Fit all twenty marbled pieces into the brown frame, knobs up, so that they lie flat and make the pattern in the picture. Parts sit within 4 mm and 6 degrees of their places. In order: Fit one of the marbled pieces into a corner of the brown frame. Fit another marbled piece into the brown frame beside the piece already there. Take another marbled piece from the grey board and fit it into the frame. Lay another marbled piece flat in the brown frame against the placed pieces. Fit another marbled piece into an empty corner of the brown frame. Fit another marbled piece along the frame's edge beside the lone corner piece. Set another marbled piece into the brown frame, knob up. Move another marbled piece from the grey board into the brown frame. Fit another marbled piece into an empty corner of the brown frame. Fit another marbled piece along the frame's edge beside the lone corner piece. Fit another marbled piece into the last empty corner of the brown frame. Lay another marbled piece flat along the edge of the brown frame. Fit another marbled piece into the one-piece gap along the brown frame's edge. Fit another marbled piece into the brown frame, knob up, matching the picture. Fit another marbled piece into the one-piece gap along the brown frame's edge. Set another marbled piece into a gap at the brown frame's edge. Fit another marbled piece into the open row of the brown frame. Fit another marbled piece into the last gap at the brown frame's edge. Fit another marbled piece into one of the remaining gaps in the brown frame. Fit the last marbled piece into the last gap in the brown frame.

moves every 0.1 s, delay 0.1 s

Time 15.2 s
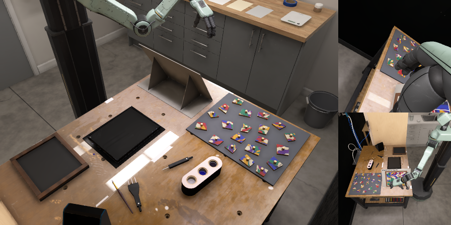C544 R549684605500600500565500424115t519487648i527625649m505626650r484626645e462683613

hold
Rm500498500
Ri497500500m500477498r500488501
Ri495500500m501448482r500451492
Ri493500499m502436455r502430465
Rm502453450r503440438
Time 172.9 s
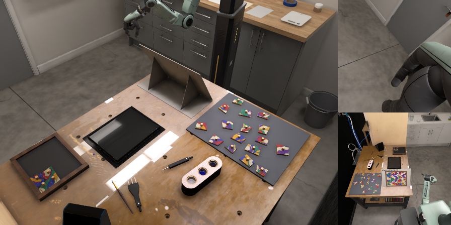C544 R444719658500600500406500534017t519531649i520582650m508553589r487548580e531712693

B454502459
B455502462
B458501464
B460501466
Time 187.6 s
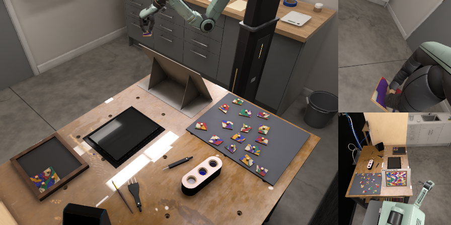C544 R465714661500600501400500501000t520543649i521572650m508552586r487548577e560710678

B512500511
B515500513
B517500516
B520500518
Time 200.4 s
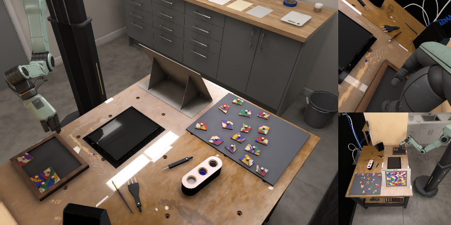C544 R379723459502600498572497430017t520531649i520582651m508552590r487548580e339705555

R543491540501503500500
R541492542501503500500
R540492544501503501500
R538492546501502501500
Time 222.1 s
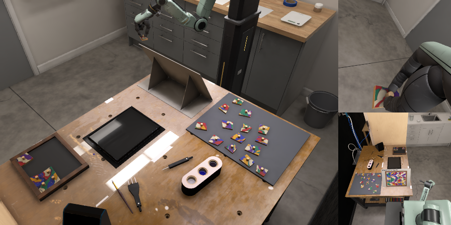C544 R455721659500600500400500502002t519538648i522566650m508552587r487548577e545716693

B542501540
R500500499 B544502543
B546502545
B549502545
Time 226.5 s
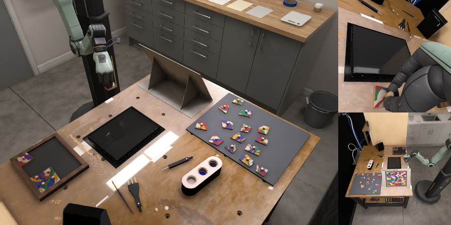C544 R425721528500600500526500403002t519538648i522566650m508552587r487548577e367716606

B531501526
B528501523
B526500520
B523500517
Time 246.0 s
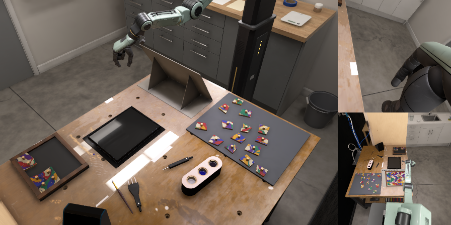C544 R441716564500600500400500491017t519530649i520582650m508552589r487548580e538665625

B449500496
B446500496
B443500495
B440500495
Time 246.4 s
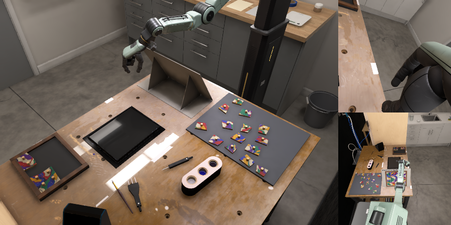C544 R456716548500600500400500492017t519530649i520582650m508552589r487548580e554665609

B438500495
B437500495
B436500495
B436500495
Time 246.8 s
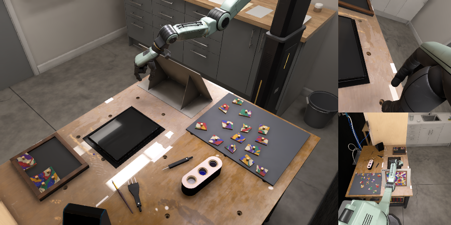C544 R473716530500600500400500493017t519530649i520582650m508552589r487548580e572665589

B436500495
B437500495
B438500495
B440500495
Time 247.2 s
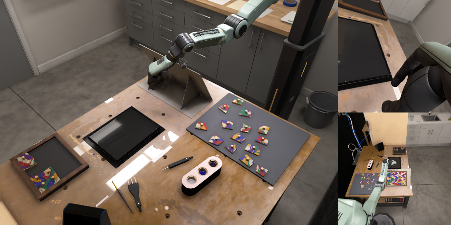C544 R491716511500600500400500494017t519530649i520582650m508552589r487548580e591665569

B442500495
B444501495
B447501496
B451500498
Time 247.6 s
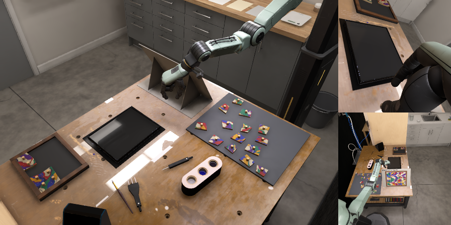C544 R506716495500600500400500496017t519530649i520582650m508552589r487548580e606665551

B454500499
B458500497
B463500497
B468500497
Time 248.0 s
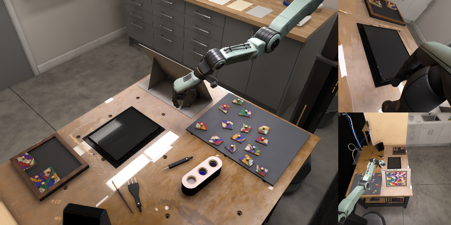C544 R519716481500600500400500497017t519530649i520582650m508552589r487548580e619665537

B473500497
B478500498
B483500499
B489500499
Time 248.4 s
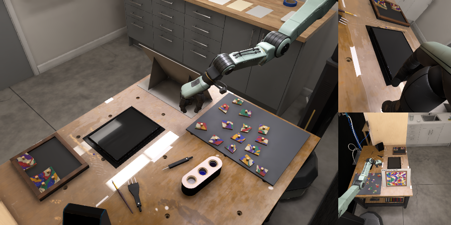C544 R525716473500600500400500498017t519530649i520582650m508552589r487548580e625665530

B494500500
hold
hold
hold
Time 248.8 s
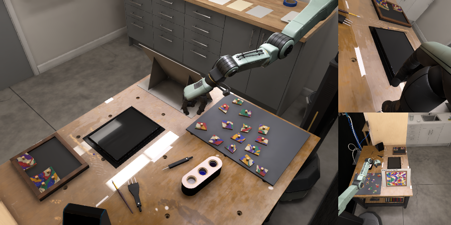C544 R527716472500600500400500498017t519530649i520582650m508552589r487548580e626665528

hold
R502500498
R510501490500499500500
R520503479500498500500
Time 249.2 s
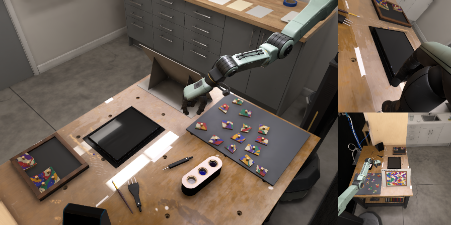C544 R527716471500600500400500497017t519530649i520582650m508552589r487548580e627666528

R533505467500496500500
R544507458500495500500
R549508456500495500500
R550509458500495500500
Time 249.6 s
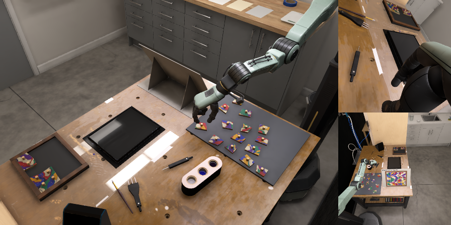C544 R543719455500600499400499491017t519530649i520582650m508552589r487548580e637672521

R551511461500495500500
R552512463500494499500
R553513465501494499500
R554514467500495500500
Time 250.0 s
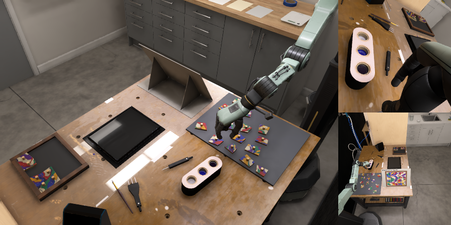C544 R566724438500600500402500483017t519530649i520582650m508552589r487548580e649677515

R555517469500495500500
R554521472500495499500
R548524477500495499500
R539527482500496499500
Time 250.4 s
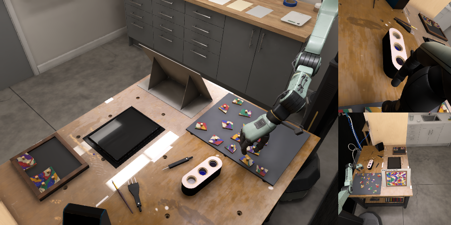C544 R591732424500600500403500475017t519530649i520582650m508552589r487548580e661682511

R525527489
R511524496499499500500
R503514500
hold
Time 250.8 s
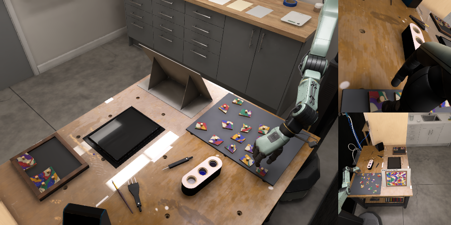C544 R600743421500600500404500472017t519530649i520582650m508552589r487548580e665684511

hold
hold
hold
hold
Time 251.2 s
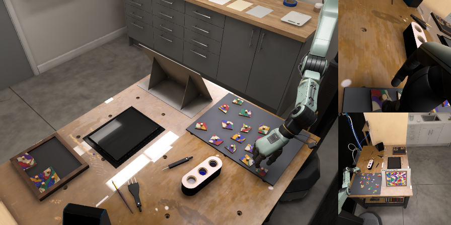C544 R600743420500600500404500472017t519530649i520582650m508552589r487548580e665684511

R500506499t500504500i500497500
R500512499t500505500i500495500
R500513500t500505500
R500511500t500505500i500495500
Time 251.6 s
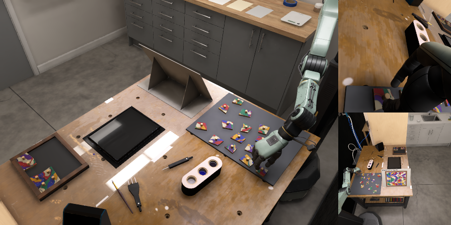C544 R600748420500600500404500472011t519535649i520578650m508552589r487548580e665683510

R500508500t500504500i501495500
R500505500t500505500i501495500
Rt500505500i501495500
Rt500505500i500495500
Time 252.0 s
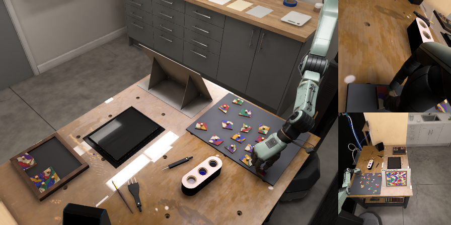C544 R600750420500600500404500472003t520540649i522572650m508552590r487548580e664682510

Rt500505500i500495500
Rt500503500i500499500
Rt500502499i500498499m500500499r500500499
Rm500500498r500500498
R500495500m500500497
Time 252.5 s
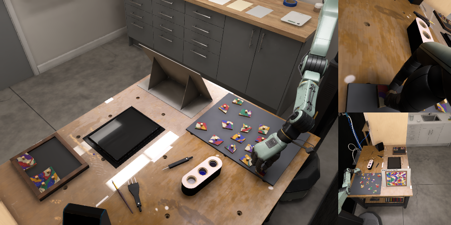C544 R600750420500600500404500472000t520542649i521570650m508552589r487548579e665682510

R500489500r500500498
R500481500
R501477501
R501484500
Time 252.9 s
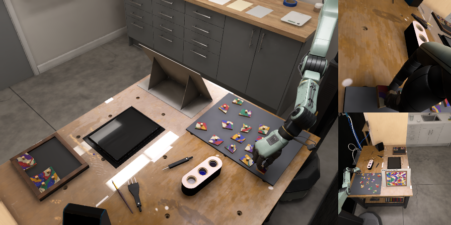C544 R600743420500600499404500472000t520542649i521570650m508552587r487548577e665684511

hold
hold
hold
hold
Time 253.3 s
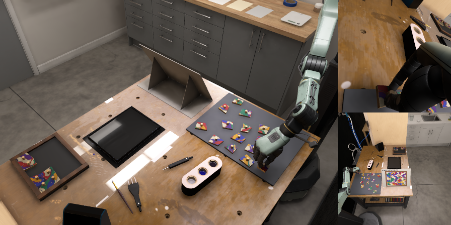C544 R600742420500600500404500472000t520542649i521570650m508552587r487548577e665683511

R497494507500499500500
R494490515500498500500
R490490525500497500500
R487491535500495500500
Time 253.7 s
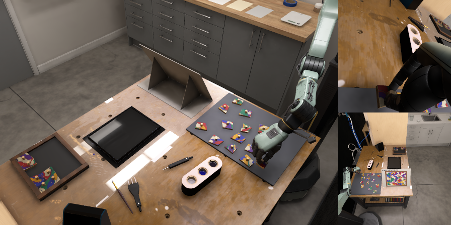C544 R597738426500600500405500470000t520542649i521570650m508552587r487548577e665689516

R484492544500494499500
R483493550501494499500
R482493555501493500500
R482493557500493500500
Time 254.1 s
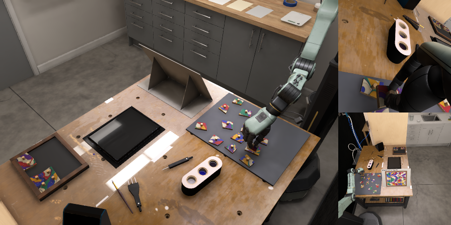C544 R590734448500600500408500460000t519542649i521570650m508552587r487548577e664701532

R482492559500493499500
R483492559501493499500
R483492559501493500500
R483492559501493500500
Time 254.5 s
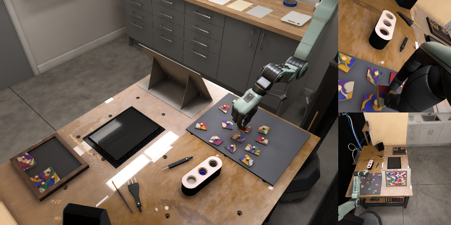C544 R583731474500600499413499450000t519542649i521570650m508552587r487548577e663709548

R484492559501492499500
R484492559501492499500
R484492560501493500500
R484492560501493500500
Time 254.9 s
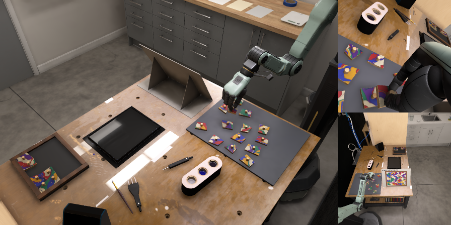C544 R576727500499600500420499440000t519542649i521570650m508552587r487548577e662712561

R483493559501493499500
R482493559500493499500
R481493559500493499500
R481494559501493500500
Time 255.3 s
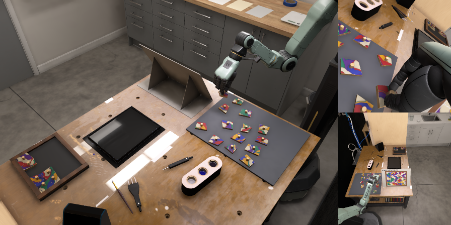C544 R568724527500600499427499432000t519542649i521570650m508552587r487548577e657712571

R480496558501493500500
R480497557501493500500
R479498557501493499500
R477499557500493499500
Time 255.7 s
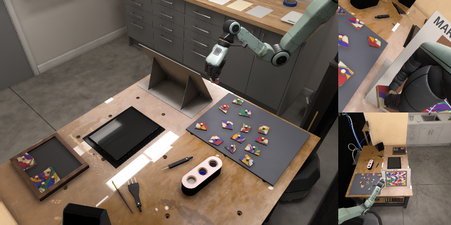C544 R559722552500600500435500424000t519542649i521570650m508552587r487548577e649708581

R477501557500493500500
R477502555501493500500
R481502546501495500500
R486501534501497500500
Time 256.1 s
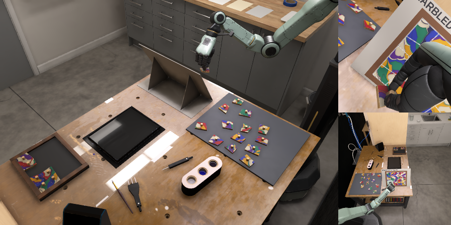C544 R549723576500600500443500418000t519542649i521570650m508552587r487548577e639702592

R493501518501498500500
R498500505
hold
hold
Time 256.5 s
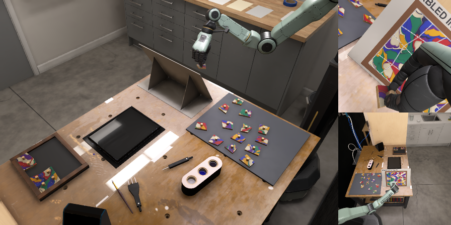C544 R547723581500600500445501416000t519542649i521570650m508552587r487548577e637700595

hold
hold
B502500500
B507500501
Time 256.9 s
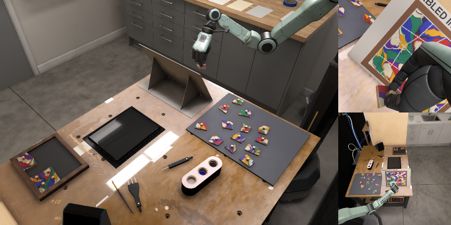C544 R547723581500600501445501417000t519542649i521570650m508552587r487548577e637700595

B512500502
B518500502
B523500502
B529500503
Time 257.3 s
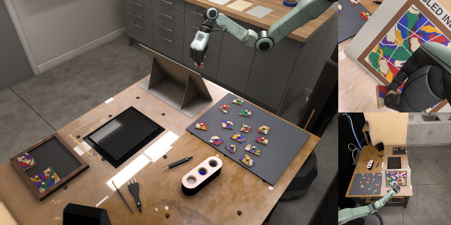C544 R542723586500600501445501416000t519542649i521570650m508552587r487548577e632700600

B534500504
B538500504
B542500504
B547500505
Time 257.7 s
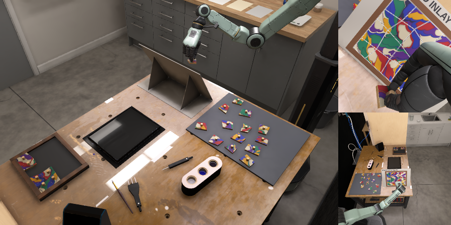C544 R531723597500600501446501416000t519542649i521570650m508552587r487548577e621700612

B550500506
B553500506
B556500506
B559500506
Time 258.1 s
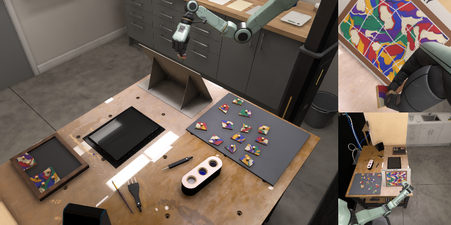C544 R516723612500600501448501415000t519542649i521570650m508552587r487548577e605700629

B561500506
B563501507
B564501507
B564500505
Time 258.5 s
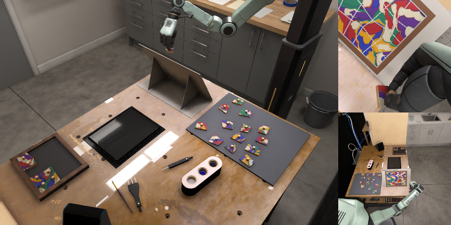C544 R497723629500600501450501414000t519542649i521570650m508552587r487548577e585700648

B564500505
B563501507
B562501507
B561500504
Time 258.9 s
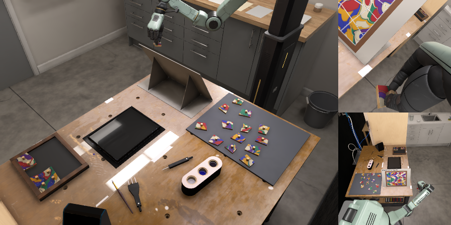C544 R477723647500600501451501413000t519542649i521570650m508552587r487548577e566700667

B559500504
B557500506
B554500506
B551500506
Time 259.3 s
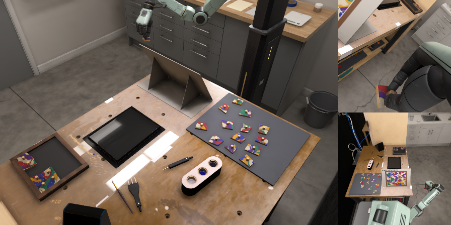C544 R459723664500600500452501412000t519542649i521570650m508552587r487548577e547700685

B547500506
B543500505
B539500504
B534500503
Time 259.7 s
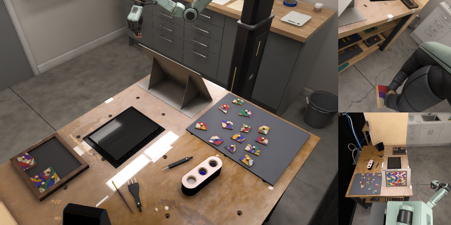C544 R445724675500600500454501411000t519542649i521570650m508552587r487548577e533700698

B529500503
B524500503
B519500502
B513500501
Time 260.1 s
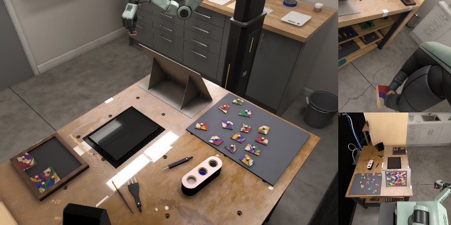C544 R437724681500600500455501411000t519542649i521570650m508552587r487548577e525700705

R501499500 B507500500
R501499500500500501500 B503500500
R501499499 B502500501
B504500503
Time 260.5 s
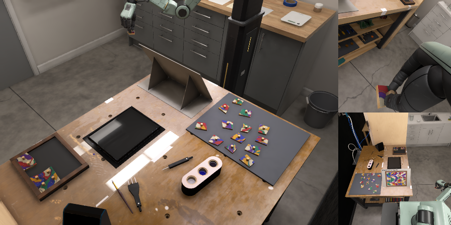C544 R436723682500600500455500411000t519542649i521570650m508552587r487548577e524700706

B507500506
B510500508
B513500511
B516500513
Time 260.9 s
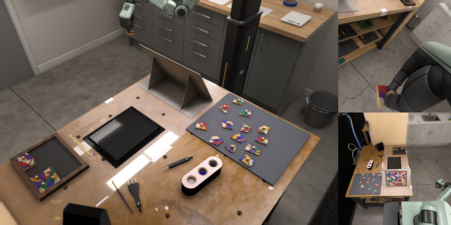C544 R433723681500600500457500410000t519542649i521570650m508552587r487548577e520700707

B519501516
B521501518
B523501519
B526501520
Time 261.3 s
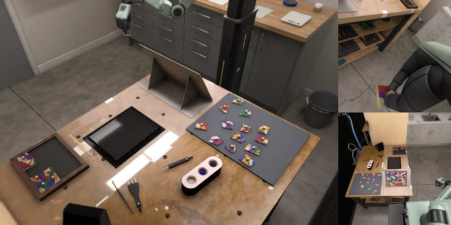C544 R426723678500600500462500407000t519542649i521570650m508552587r487548577e512700709

B529501523
R500500500 B532501525
B534501527
B536501529
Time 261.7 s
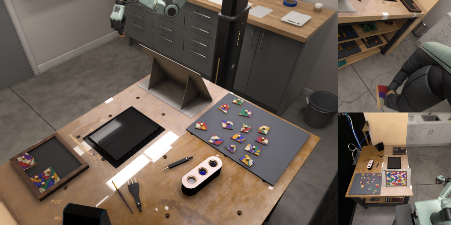C544 R417723674499600500469500405000t519542649i521570650m508552587r487548577e500700711

B539501531
B541501533
B543502535
B545502537
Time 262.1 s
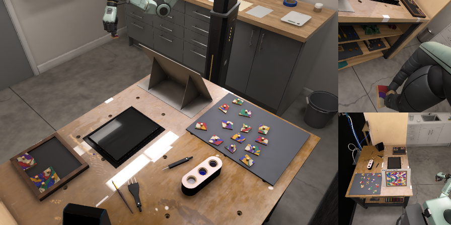C544 R406723666499600500480500402000t519542649i521570650m508552587r487548577e485700712

R500500499 B547502537
B549502539
B551502541
B553502542
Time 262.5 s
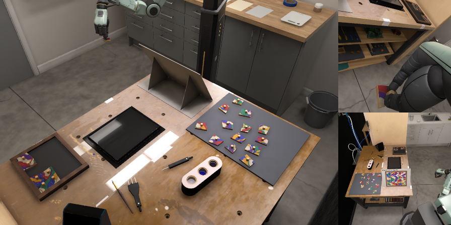C544 R393723656499600500492500400000t519542649i521570650m508552587r487548577e466700712

B554502544
B556503546
B558503547
B559503546
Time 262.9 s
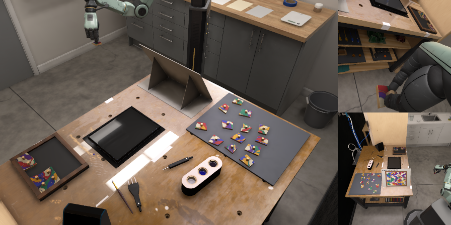C544 R381723643499600500507500400000t519542649i521570650m508552587r487548577e444700708

B560503548
B561503549
B562503550
B563503551
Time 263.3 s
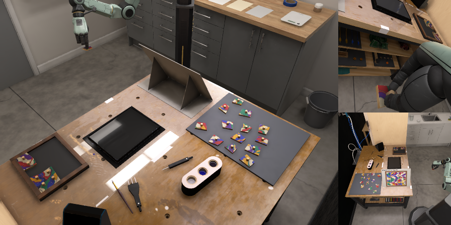C544 R369723627499600500522500402000t519542649i521570650m508552587r487548577e422700701

B565504552
B565504553
B565504552
B566504552
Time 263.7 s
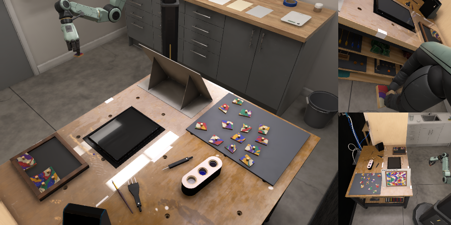C544 R360723607499600500538500408000t519542649i521570650m508552587r487548577e399700689

R501500499 B567504552
B566504552
B566504553
B567504552
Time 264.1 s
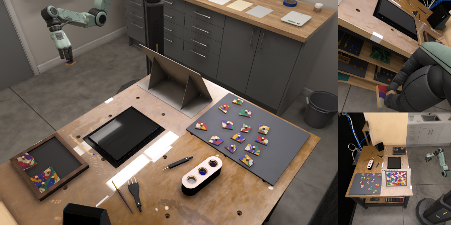C544 R354723586499600500554500416000t519542649i521570650m508552587r487548577e379700674

B567503552
B566503552
B566503553
B566503552
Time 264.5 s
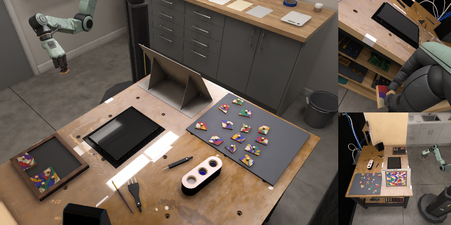C544 R352723564499600500567500426000t519542649i521570650m508552587r487548577e361700655

B565503552
B565503552
B564503551
R500500500 B563503550
